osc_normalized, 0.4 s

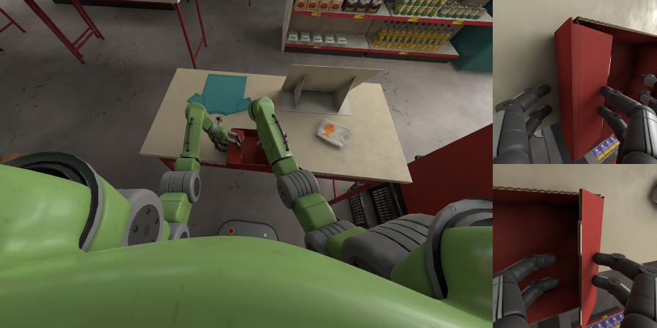R 525 -75 75, 1 -31 -95, 4 -95 31, 48, tips 18 -32 130, 18 32 130, -18 32 131, -18 -32 131. L 516 131 47, 0 -50 -87, 0 -87 50, 74, tips 18 45 146, 18 -45 146, -18 -45 147, -18 46 146. Base. Camera 90 7 768, 42 5 -91, 11 -99 0

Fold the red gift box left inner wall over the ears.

[0.001, -0.002, -0.001, 0.000, 0.000, 0.000, 0.26, 0.000, 0.000, 0.000, 0.000, 0.000, 0.000, 0.000, 0.008, -0.002, 0.000, 0.000, 0.000, 0.002, 0.052, 0.010, 0.000, 0.000, 0.000, 0.03, 0.000, 0.002, 0.006, 0.000, 0.000, 0.000, 0.000, 0.000, 0.000, 0.000, -0.007, 0.003, 0.000, 0.000, 0.000]
